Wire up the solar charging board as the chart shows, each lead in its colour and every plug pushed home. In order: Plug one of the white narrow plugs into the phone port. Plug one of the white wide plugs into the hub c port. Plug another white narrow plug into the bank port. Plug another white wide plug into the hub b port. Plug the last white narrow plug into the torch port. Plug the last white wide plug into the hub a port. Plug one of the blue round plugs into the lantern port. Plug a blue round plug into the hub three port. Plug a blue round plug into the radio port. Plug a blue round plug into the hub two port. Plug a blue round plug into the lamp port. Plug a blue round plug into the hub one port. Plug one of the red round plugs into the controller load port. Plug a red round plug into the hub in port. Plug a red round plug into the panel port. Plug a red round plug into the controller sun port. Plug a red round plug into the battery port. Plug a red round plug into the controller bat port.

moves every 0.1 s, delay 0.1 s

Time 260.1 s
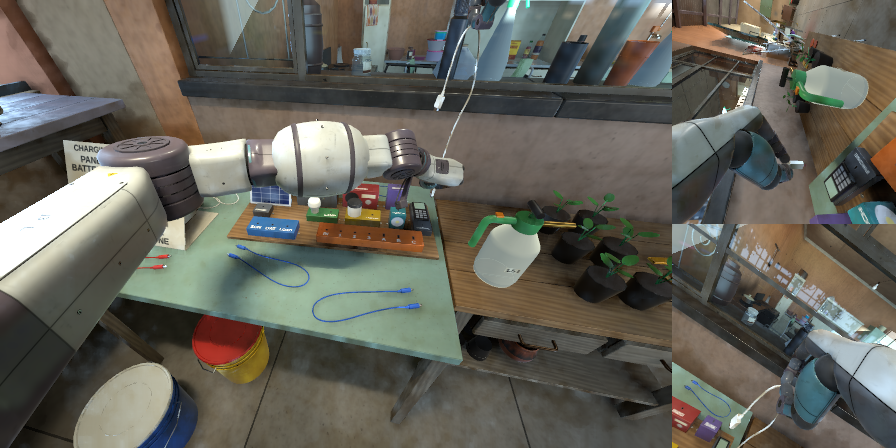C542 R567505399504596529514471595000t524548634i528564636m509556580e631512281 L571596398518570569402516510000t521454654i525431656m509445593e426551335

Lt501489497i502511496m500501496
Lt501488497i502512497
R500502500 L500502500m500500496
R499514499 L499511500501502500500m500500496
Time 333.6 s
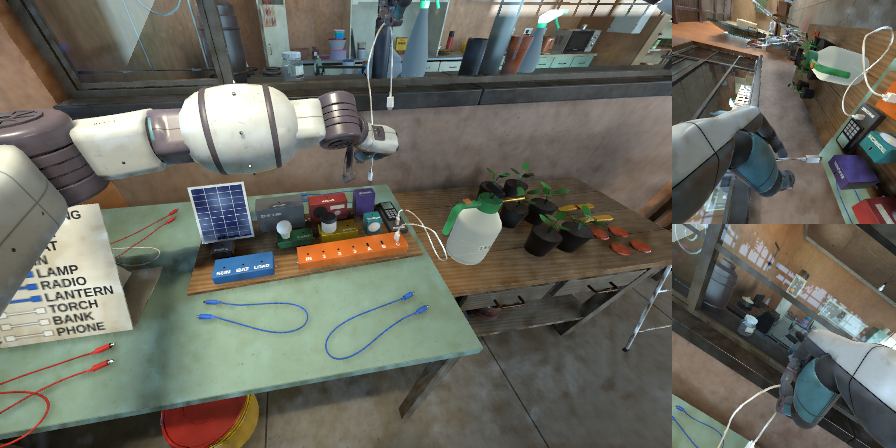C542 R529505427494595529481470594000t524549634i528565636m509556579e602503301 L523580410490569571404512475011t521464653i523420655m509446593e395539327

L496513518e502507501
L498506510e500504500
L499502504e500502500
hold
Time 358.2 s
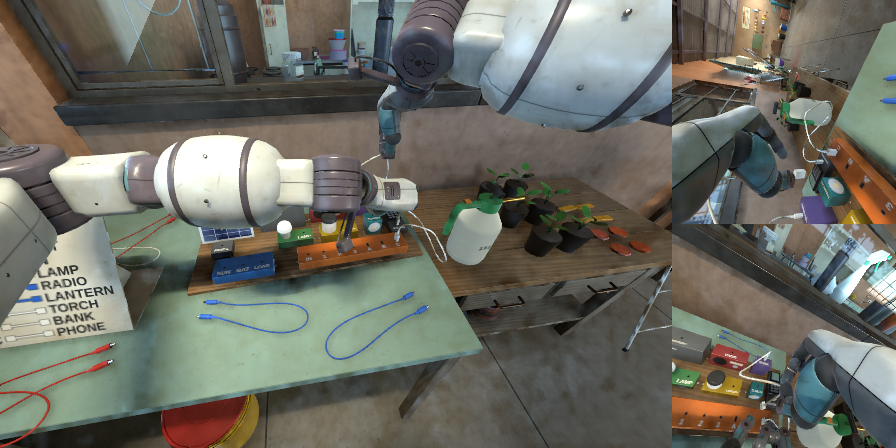C542 R527562377499600499510501599000t524549634i528565636m509556579e623518290 L530590368505569572401512495012t521465653i523420654m509445593e387549323

hold
L499503505502500499500
L498507511504500497500
L498511516505500496500e494515495
L498511518506500496500
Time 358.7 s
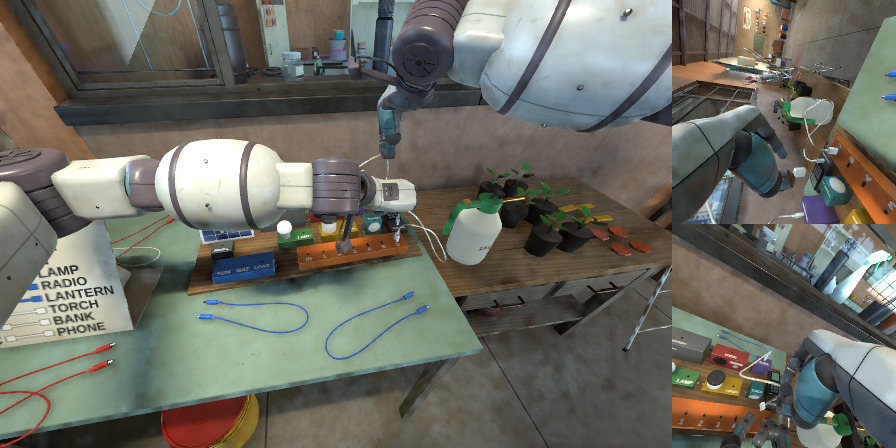C542 R527562377499600499510501599000t524549634i528565636m509556579e623518290 L530592370506567574401514495012t521465653i523420654m509445593e386552323

L500511517506501496500
L500512514506501496500
L497509511505500496500
L494506506504500497500
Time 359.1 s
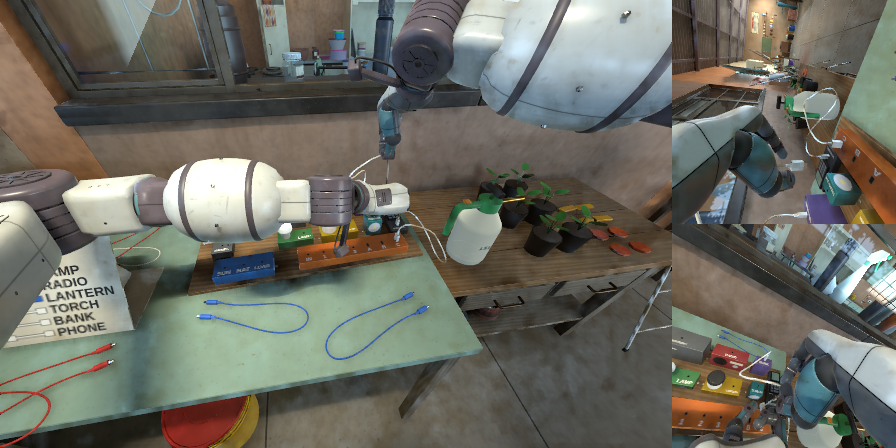C542 R527562377499600499510501599000t524549634i528565636m509556579e623519290 L530596377510561579402520497012t521465653i523420654m509445593e385559321

L492503503504500498500
L493502500503500498500
hold
hold
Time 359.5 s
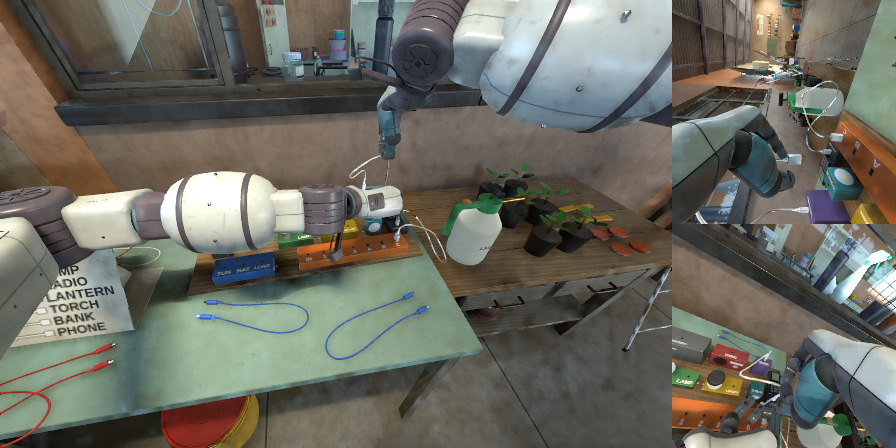C542 R527562377499600499510501599000t524549634i528565636m509556579e624519290 L527598379512557582403523498012t521465653i523420654m509445593e382564318

hold
L500500500
hold
hold
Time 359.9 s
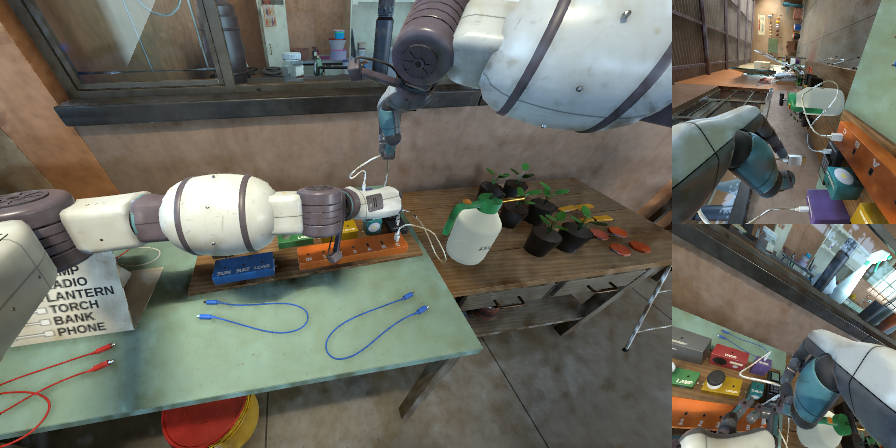C542 R527562377499600499510501599000t524549634i528565636m509556579e623519290 L527598379512556582403524498012t521465653i523420654m509445593e382565318

hold
Lt500496500i500502500
L501500500t500495500i500503500
L502500500t500495500i500504500
Lt500495500i501504500
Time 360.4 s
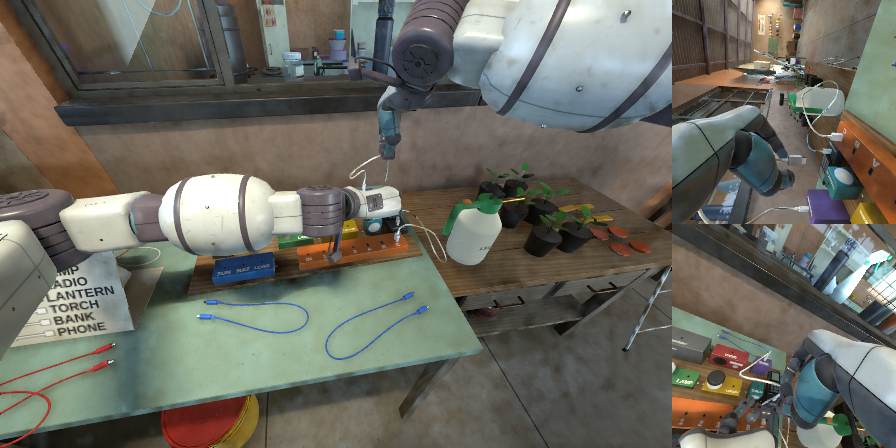C542 R527562377499600499510501599000t524549634i528565636m509556579e623519290 L527598379512556582403524498008t522462653i523421655m509445593e382565318

L502500500t500496500i501504500
Lt500496500i501504500
Lt500496500i500504500
Lt500496500i500504500
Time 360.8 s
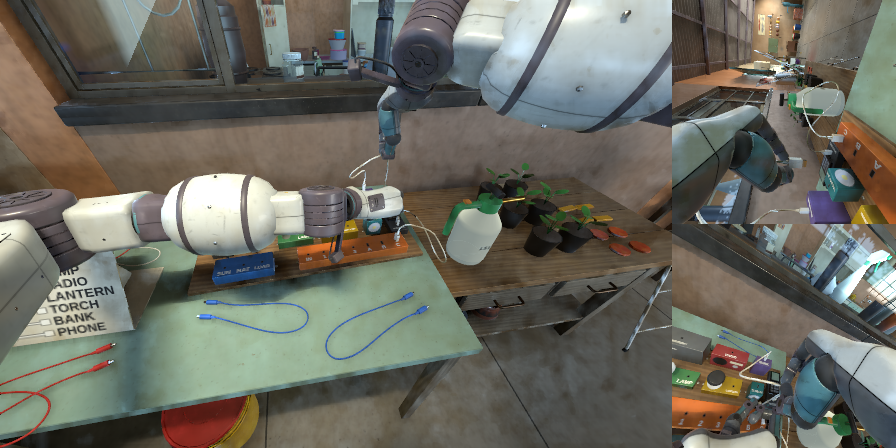C542 R527562377499600499510501599000t524549634i528565636m509556579e623519290 L528598379512556582403524498000t522457653i524426655m509445593e382565318

Lt500496500i500504500
Lt500495500i501504500
Lt500498499i500501499
Lt500495498i500504498m500500497
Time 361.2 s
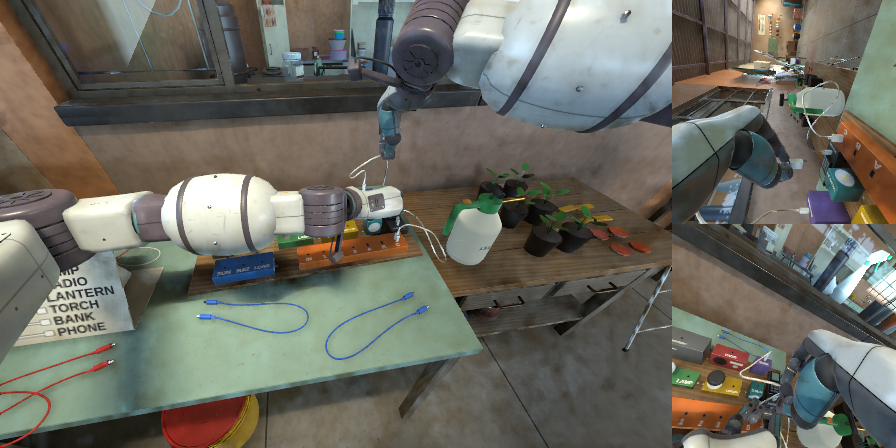C542 R527562377499600499510501599000t524549634i528565636m509556579e623519290 L528598379512556582403524498000t522453654i524429655m509445593e382565318

R501502500 L501501500t500490497i501510497m500501496
R504513498 L504508499499500501500t501490497
R508527497 L508517497497499501500m500500496e510503505
R511538496 L512525496495499502500m500500496e513505507
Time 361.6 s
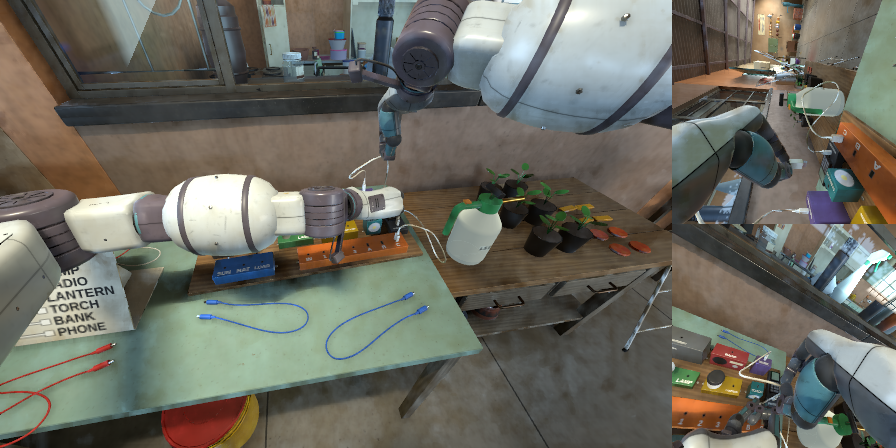C542 R527564377500600499510501599000t524549634i528565636m509556579e624520290 L529599378512557582403524498000t521452653i524430655m509446590e383565318

R512540496 L513527497495499502500t501490497m500500496
R508536496 L509528497495499502500i502510497m500500496
R505528497e505513497 L505524498496499502500m500500496
R502522498e503507498 L502521499496499502500m500500496
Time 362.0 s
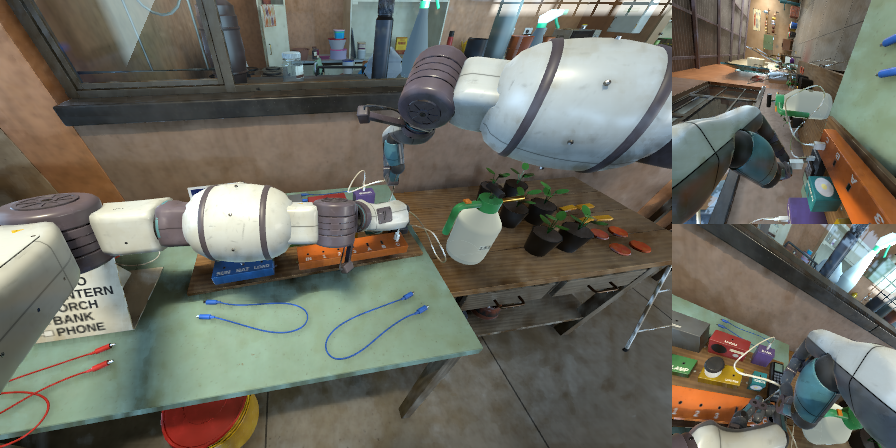C542 R531580375499600499510501599000t524549634i528565636m509556579e628529287 L533611376509563577402520494000t521452653i525431655m509446584e389569320

R501518499 L501517500497499501500m500500496
R501514500 L501513499498500501500
R501511500 L501511500498500501500m500499498
R500505500 L501506500
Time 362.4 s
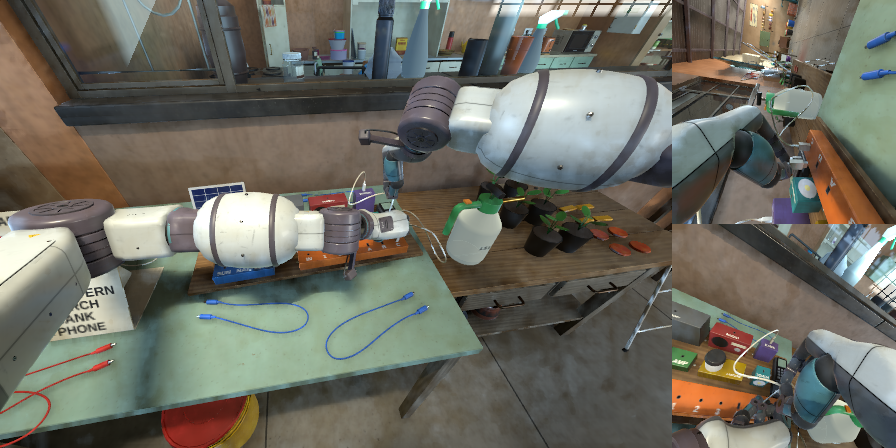C542 R532587375500600499510501599000t524549634i528565636m509556579e629531287 L533617376507566575402518493000t521452653i525431655m509446580e391571321

hold
hold
hold
hold
hold
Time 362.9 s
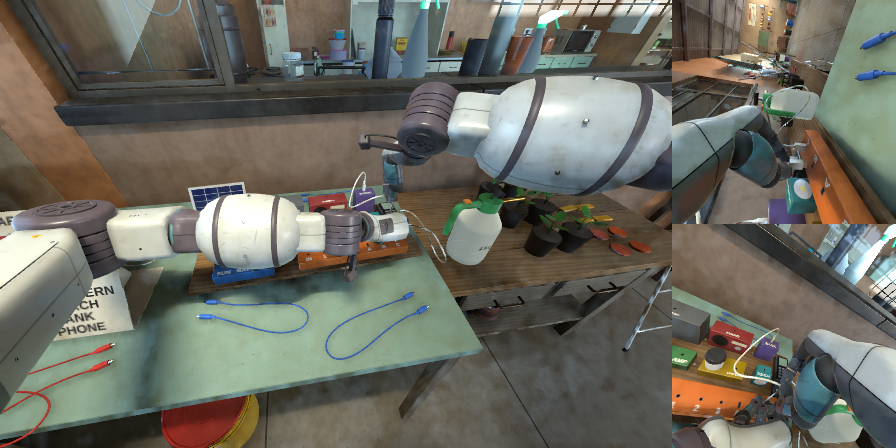C542 R532588375499600499510501599000t524549634i528565636m509556579e629532287 L534619376506566574402518492000t521452653i525431655m509445579e391572321

L499501499501501500500
L498502498
L498504498501502500500
L499503498502502500500
L499503498502502500500
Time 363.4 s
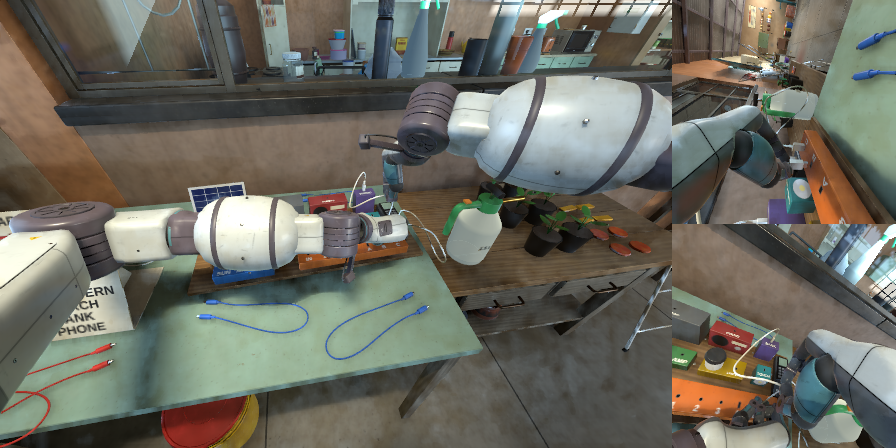C542 R532588375499600499510501599000t524549634i528565636m509556579e629532287 L533619376507566575402518494000t521452653i525431655m509445579e390572320

L499502499501502499500
L499502500
L500502501
L501502502
